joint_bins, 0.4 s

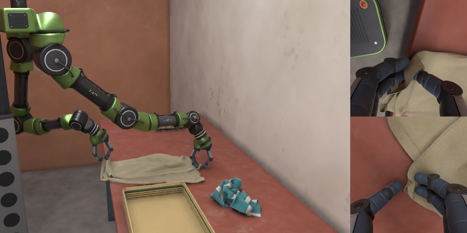R joints 4 41 44 -28 -61 -127, 726 -302 818, -5 5 -100, -67 74 7, 18, tips 0 -19 145, 12 17 146, -12 17 147. L joints -52 -18 122 -30 -63 -134, 344 -23 844, 15 -11 -98, 97 -19 17, 0, tips 0 5 142, 12 -8 145, -12 -8 145. Torso joints 634. Base. Camera -295 -1588 1539, 54 80 -28, 83 -56 0

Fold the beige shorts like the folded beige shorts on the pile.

128 126 132 130 125 126 0 128 143 121 128 115 123 128 115 123 128 128 128 128 128 128 0 128 128 128 128 128 128 128 128 128 128 128 128 128
